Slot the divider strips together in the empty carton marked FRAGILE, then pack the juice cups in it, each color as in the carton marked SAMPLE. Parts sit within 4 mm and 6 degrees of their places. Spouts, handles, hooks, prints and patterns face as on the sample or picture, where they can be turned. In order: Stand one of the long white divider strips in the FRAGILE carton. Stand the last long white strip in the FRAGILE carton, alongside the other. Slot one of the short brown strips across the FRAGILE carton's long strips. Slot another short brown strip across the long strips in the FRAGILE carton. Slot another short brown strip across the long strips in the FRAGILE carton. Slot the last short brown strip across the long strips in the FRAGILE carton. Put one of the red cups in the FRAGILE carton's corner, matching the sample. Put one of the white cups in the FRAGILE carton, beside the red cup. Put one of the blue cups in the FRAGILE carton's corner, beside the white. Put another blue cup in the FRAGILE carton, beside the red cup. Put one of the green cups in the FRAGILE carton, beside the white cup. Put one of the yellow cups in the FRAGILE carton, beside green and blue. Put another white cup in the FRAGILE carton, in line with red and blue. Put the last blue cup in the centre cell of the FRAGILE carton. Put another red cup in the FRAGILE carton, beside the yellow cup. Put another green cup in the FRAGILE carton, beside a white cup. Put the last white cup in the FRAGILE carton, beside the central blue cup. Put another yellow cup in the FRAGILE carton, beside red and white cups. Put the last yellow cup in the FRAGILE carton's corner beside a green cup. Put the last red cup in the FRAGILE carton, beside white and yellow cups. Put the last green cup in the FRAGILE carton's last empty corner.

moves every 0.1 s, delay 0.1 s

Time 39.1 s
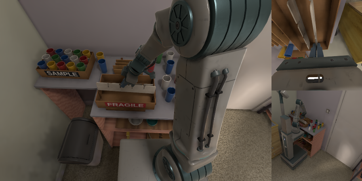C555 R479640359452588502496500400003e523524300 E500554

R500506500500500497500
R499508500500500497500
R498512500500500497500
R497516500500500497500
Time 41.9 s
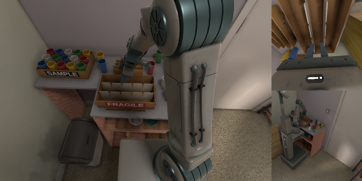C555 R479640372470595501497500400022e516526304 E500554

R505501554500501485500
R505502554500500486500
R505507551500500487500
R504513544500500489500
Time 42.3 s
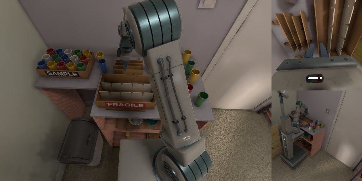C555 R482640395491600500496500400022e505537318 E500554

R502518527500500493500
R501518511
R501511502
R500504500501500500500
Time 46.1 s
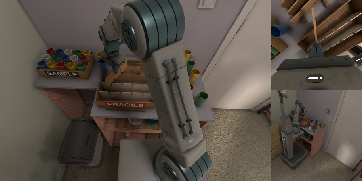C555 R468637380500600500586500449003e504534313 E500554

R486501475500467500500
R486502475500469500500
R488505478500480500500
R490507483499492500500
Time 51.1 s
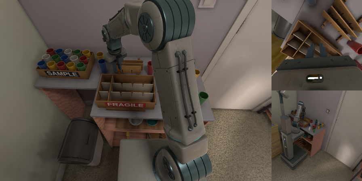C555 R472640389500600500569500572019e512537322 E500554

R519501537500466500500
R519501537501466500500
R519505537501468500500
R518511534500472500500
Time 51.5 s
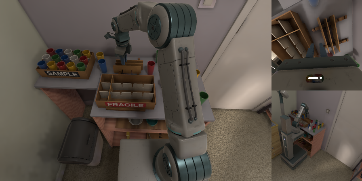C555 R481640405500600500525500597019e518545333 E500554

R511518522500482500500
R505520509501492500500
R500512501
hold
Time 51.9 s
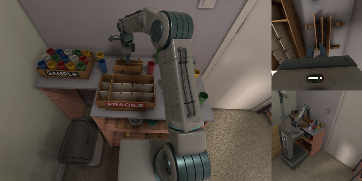C555 R485648413500600500503500600019e521553341 E500554

hold
hold
R501508499
R502516499
R502523499500501500500
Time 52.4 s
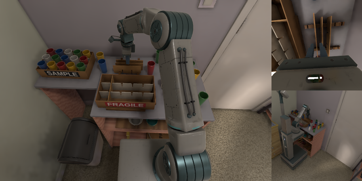C555 R485649413500600500503500600019e521553341 E500554

R501526499
R500524499
R500518500
R500509500
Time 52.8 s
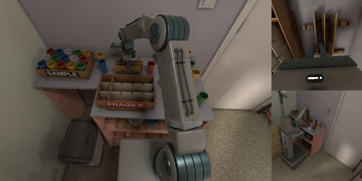C555 R485659412500600500504500600019e520557344 E500554

hold
hold
hold
R501500500500500500481
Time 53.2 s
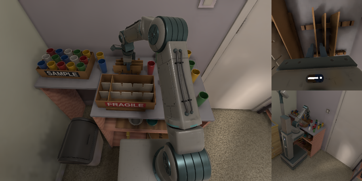C555 R485662412500600500504500600019e520558345 E500554

hold
hold
R500500503
hold
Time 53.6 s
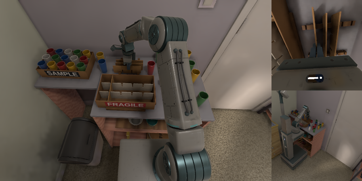C555 R485662412500600499504501600003e520558345 E500554

hold
R500490503
R500479503
R501466502
R501458501
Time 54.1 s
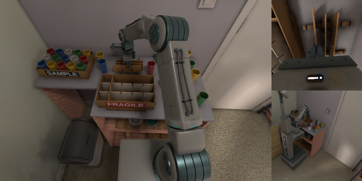C555 R485658412500600499504501600003e520556344 E500554

R499456492500502500500
R497459483500506500500
R495474475500517500500
R494489471499527500500
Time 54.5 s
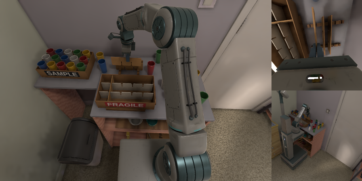C555 R485640409500600500508500600003e522547336 E500554

R494498470499533500500
R494499470500534500500
R494500469500534500500
R494500470499534500500
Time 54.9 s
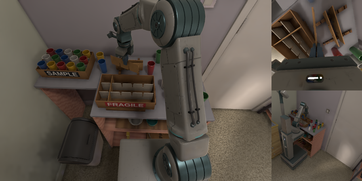C555 R482637396500600500551500586003e519539326 E500554

R494500471499534500500
R494500470500534501500
R495500470500534501500
R495500470500534500500
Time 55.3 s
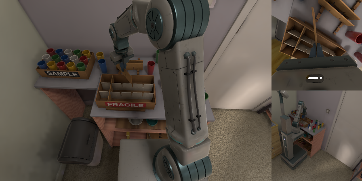C555 R479637383500600500586500551003e515533317 E500554

R494501470499533500500
R494502470499530500500
R495505474500520500500
R496507480500509500500
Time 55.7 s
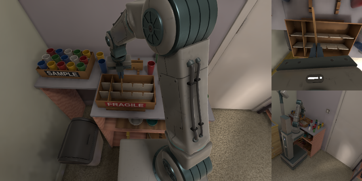C555 R477638371500600500600500505003e513529308 E500554

R498505489
hold
hold
hold
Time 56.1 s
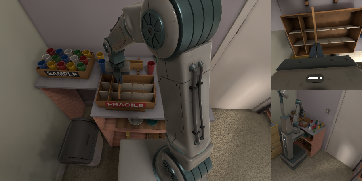C555 R476640365500600500600500497003e513527305 E500554

R500504500
R501508500
R500512500
R500514500
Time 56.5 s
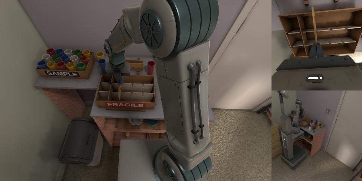C555 R476642365500600500600500497003e512528306 E500554

R500516500
R500518500
R500523501
R500527501
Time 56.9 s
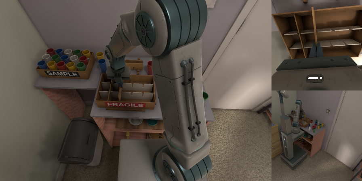C555 R476649365500600500600500497003e510530309 E500554

R501526501
R501521501
R500516501
R500511501
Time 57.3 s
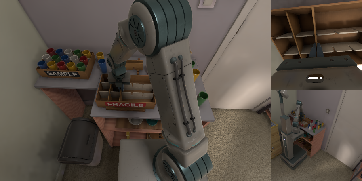C555 R476659365500600500600500497003e507534315 E500554

R500506501
hold
hold
R500503501500501500519
hold
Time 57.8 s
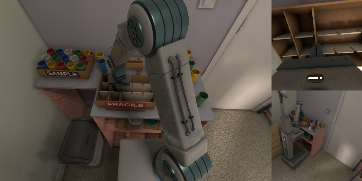C555 R476661365500600500600500497003e506535316 E500554

R500502500500500500500
hold
hold
R500500500
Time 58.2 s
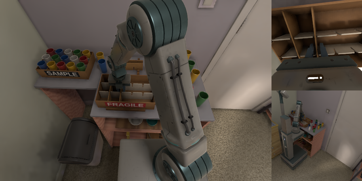C555 R476661365500600500600500496022e506535316 E500554

hold
hold
R500489500
R500477500
R501463501500497500500
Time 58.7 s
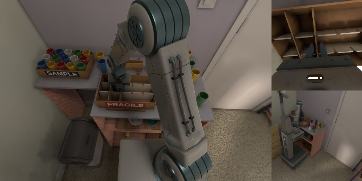C555 R476658365500600500600500496022e507535315 E500554

R502456504500492500500
R504461517500482500500
R506474529500471500500
R508487539500466500500
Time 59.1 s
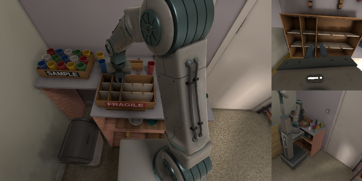C555 R477642370500600500599500516022e512529309 E500554

R510495542500466499500
R510499542500466499500
R509501542500465500500
R510501542500465500500
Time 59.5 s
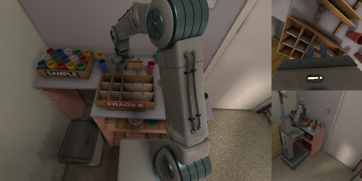C555 R481640387500600500578500562022e516534319 E500554

R510500543501465500500
R509500543501465500500
R509501542500466500500
R509506541500468500500
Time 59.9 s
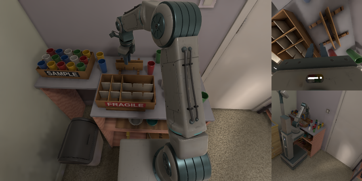C555 R485640406500600500537500593022e520543332 E500554

R509512538501472500500
R506517525501483500500
R502519510501493500500
R500512502
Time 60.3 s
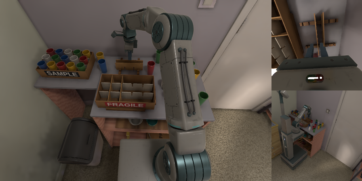C555 R488646419500600500504500600022e522555343 E500554

hold
R500500500
hold
R500501499
R501507499
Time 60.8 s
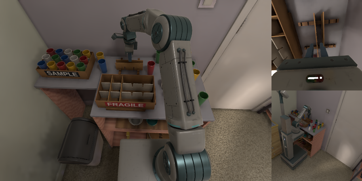C555 R488648419500600500504500600022e522557344 E500554

R502515500
R502523500
R502527500
R501524500
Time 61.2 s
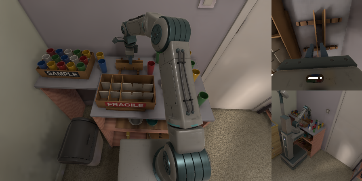C555 R489655419500600500504500600022e522559346 E500554

R500517500
R500509499
R500503500
hold
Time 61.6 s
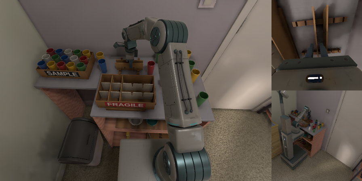C555 R489662419500600500504500600022e522562348 E500554

hold
R500499500500500500478
hold
hold
hold
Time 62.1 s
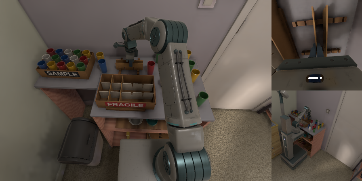C555 R489662419500600500504500600003e522562348 E500554

hold
hold
R500490500
R500479500
R500467499
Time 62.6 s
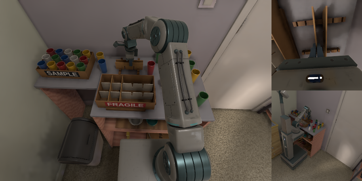C555 R489659419500600500504500600003e522561347 E500554

R500460498
R501456490499502500500
R502460480499506500500
R502475471500517500500
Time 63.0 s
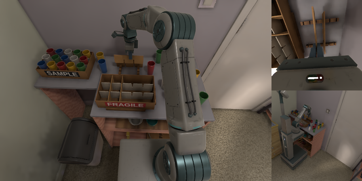C555 R489642416500600500506500600003e523554342 E500554

R502490467500528500500
R501498465499533500500
R502500465499534500500
R502500465500534500500
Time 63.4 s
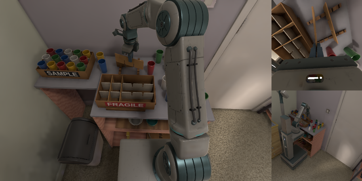C555 R490637402500600500545500589003e523542331 E500554

R502500465500535500500
R502500465499535501500
R502500466499534501500
R502500466500534500500
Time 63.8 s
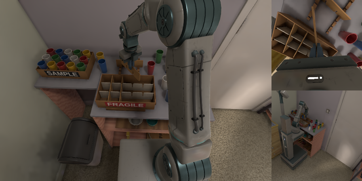C555 R491637387500600500584500555003e521533319 E500554

R502500465500534500500
R502500464500533500500
R502501465499530500500
R501505471499519500500
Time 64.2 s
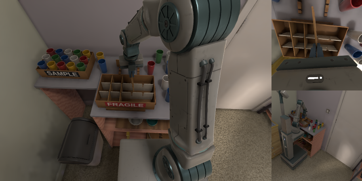C555 R491637372500600501600500509003e520527308 E500554

R501508479500508500500
R501506489
hold
hold
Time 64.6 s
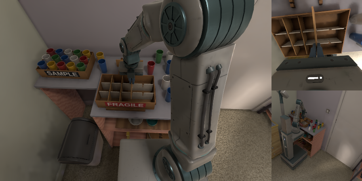C555 R492640364500600500600500496003e520525302 E500554

hold
R500504500
R500508500
R500512500
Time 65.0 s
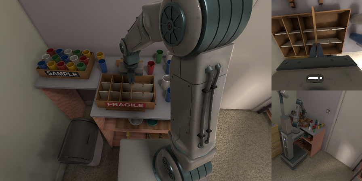C555 R492641364500600500600500496003e520525302 E500554

R500514500
R500516500
R500519500
R500523501
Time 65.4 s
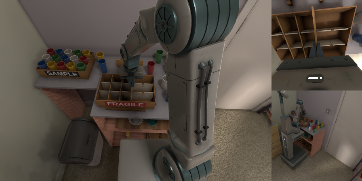C555 R492647364500600500600500496003e518527306 E500554

R500527502
R500526502
R500522502
R500517502
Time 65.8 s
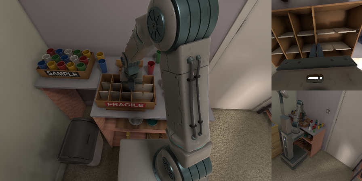C555 R492657364500600500600500497003e516530312 E500554

R500512502
hold
hold
R501504502500500500519
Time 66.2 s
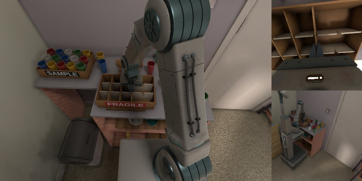C555 R491660364500600500600500497003e514532315 E500554

hold
hold
hold
hold
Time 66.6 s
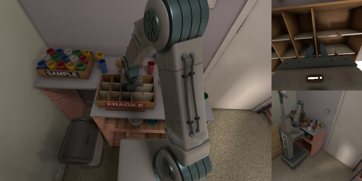C555 R492662365500600500600500497022e514533316 E500554

hold
R500490500
R500480500
R500467500
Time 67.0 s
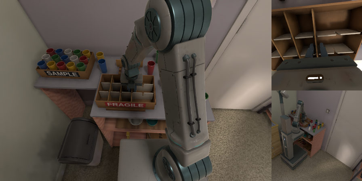C555 R492659364500600500600500497022e515532315 E500554

R500460502500497500500
R499461513500487500500
R499469526500477500500
R499483536500471500500
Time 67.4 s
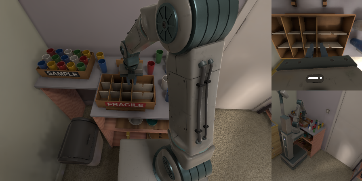C555 R491643369500600500600500509022e519527307 E500554

R498493541500469500500
R497499544500468500500
R497500544500468500500
R498500543500469500500
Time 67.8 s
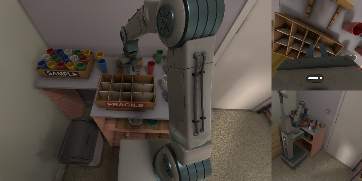C555 R490640386500600499585501553022e521532317 E500554

R498500543501469500500
R498500544501468500500
R498500544501468500500
R498501544501469500500
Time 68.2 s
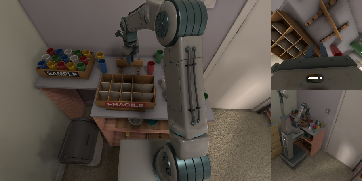C555 R489640405500600499551501586022e522542330 E500554

R498502543501470500500
R498507541500473500500
R498513536500478500500
R499517522501487500500
